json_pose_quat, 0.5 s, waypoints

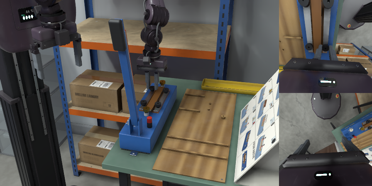R 268 -32 325, 0 0 -100, 0 100 0, 110. L 202 398 89, 0 0 -100, -90 -44 0, 22. Base. Camera 1037 -448 676, -65 60 -46, 69 72 -3
{"right": {"position": [0.268, -0.032, 0.325], "rotation": [0.001, 0.000, -1.000, 0.002], "gripper": 0.110}, "left": {"position": [0.202, 0.398, 0.089], "rotation": [0.001, -0.850, 0.528, -0.002], "gripper": 0.022}, "base": [0.000, 0.000, 0.000]}

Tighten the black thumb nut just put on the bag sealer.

{"left": {"rotation": [-0.001, -0.828, 0.560, -0.001], "gripper": 0.037}}
